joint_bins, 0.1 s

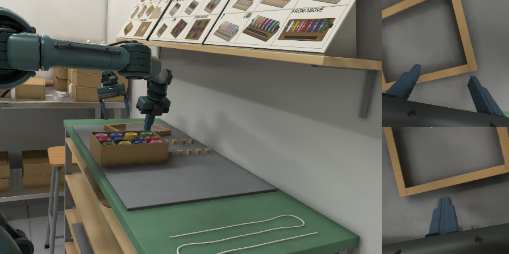R joints 89 13 -103 61 -68 63 -47, 573 -7 61, 1 35 -94, 100 -1 0, 0. L joints 84 45 -92 87 -84 67 -80, 541 182 69, 11 -31 -94, -85 46 -25, 80. Torso joints 389. Base. Camera -95 -1114 369, 60 77 -22, 79 -60 9

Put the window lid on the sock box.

129 128 128 128 128 129 128 1 130 125 126 120 134 132 134 184 127 128 128 128
